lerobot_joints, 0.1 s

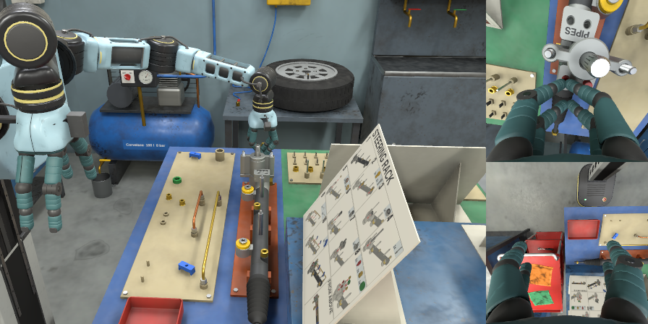R joints 30 120 -5 123 -52 97 116, 306 -362 412, 0 0 -100, 0 100 0, 112, tips 19 -66 131, 19 66 131, -19 66 131, -19 -66 131. L joints 77 45 -87 59 -94 79 -156, 575 366 121, 1 -1 -100, -98 -19 0, 0, tips 18 4 131, 19 -9 131, -19 -6 132, -19 7 131. Torso joints 865. Base. Camera 594 -893 757, -5 88 -47, 100 6 0
{"right_j1.pos": 29.7, "right_j2.pos": 120.4, "right_j3.pos": -4.6, "right_j4.pos": 123.2, "right_j5.pos": -52.3, "right_j6.pos": 96.9, "right_j7.pos": 116.2, "right_grip.pos": 100, "right_thumb_x.pos": 18.6, "right_thumb_y.pos": -65.8, "right_thumb_z.pos": 131.2, "right_index_x.pos": 18.6, "right_index_y.pos": 65.7, "right_index_z.pos": 131.2, "right_middle_x.pos": -18.6, "right_middle_y.pos": 65.7, "right_middle_z.pos": 131.2, "right_ring_x.pos": -18.6, "right_ring_y.pos": -65.7, "right_ring_z.pos": 131.2, "left_j1.pos": 76.9, "left_j2.pos": 45.4, "left_j3.pos": -87.3, "left_j4.pos": 58.9, "left_j5.pos": -94.2, "left_j6.pos": 79.2, "left_j7.pos": -155.7, "left_grip.pos": 0, "left_thumb_x.pos": 18.3, "left_thumb_y.pos": 4.2, "left_thumb_z.pos": 130.8, "left_index_x.pos": 18.6, "left_index_y.pos": -8.7, "left_index_z.pos": 130.9, "left_middle_x.pos": -18.6, "left_middle_y.pos": -5.6, "left_middle_z.pos": 131.5, "left_ring_x.pos": -18.6, "left_ring_y.pos": 6.8, "left_ring_z.pos": 131.3, "t1.pos": 865.1, "forward.pos": 0.0, "left.pos": 0.0, "turn_left.pos": 0.0}

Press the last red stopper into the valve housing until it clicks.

{"right_j1.pos": 27.4, "right_j2.pos": 120.5, "right_j3.pos": -2.9, "right_j4.pos": 122.4, "right_j5.pos": -52.4, "right_j6.pos": 96.6, "right_j7.pos": 116.3, "right_grip.pos": 100, "right_thumb_x.pos": 18.6, "right_thumb_y.pos": -65.8, "right_thumb_z.pos": 131.2, "right_index_x.pos": 18.6, "right_index_y.pos": 65.7, "right_index_z.pos": 131.2, "right_middle_x.pos": -18.6, "right_middle_y.pos": 65.7, "right_middle_z.pos": 131.2, "right_ring_x.pos": -18.6, "right_ring_y.pos": -65.7, "right_ring_z.pos": 131.2, "left_j1.pos": 75.3, "left_j2.pos": 43.0, "left_j3.pos": -87.6, "left_j4.pos": 54.7, "left_j5.pos": -94.2, "left_j6.pos": 77.6, "left_j7.pos": -157.4, "left_grip.pos": 0, "left_thumb_x.pos": 18.3, "left_thumb_y.pos": -3.8, "left_thumb_z.pos": 127.8, "left_index_x.pos": 18.6, "left_index_y.pos": 2.3, "left_index_z.pos": 126.9, "left_middle_x.pos": -18.6, "left_middle_y.pos": 5.4, "left_middle_z.pos": 126.5, "left_ring_x.pos": -18.6, "left_ring_y.pos": -4.2, "left_ring_z.pos": 126.3, "t1.pos": 864.3, "forward.pos": 0.0, "left.pos": -0.1, "turn_left.pos": 0.0}
